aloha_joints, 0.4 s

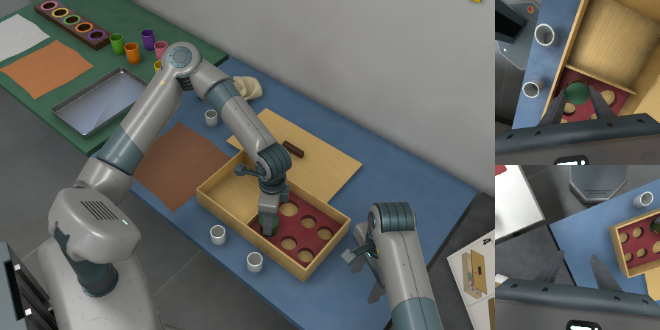R joints 114 39 -94 103 -70 96 -106, 570 -198 169, 0 0 -100, 16 99 0, 67. L joints 118 30 -112 119 108 -73 42, 501 110 57, 0 0 -100, 63 78 0, 54. Torso joints 525. Base. Camera 118 -486 1153, 30 56 -77, 88 -48 -1
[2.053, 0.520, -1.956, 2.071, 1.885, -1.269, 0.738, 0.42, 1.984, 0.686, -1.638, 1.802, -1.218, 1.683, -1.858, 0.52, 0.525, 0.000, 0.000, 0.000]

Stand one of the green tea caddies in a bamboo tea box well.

[2.049, 0.513, -1.982, 2.078, 1.870, -1.242, 0.745, 0.38, 1.985, 0.686, -1.637, 1.801, -1.217, 1.684, -1.859, 0.52, 0.524, 0.000, 0.000, 0.000]
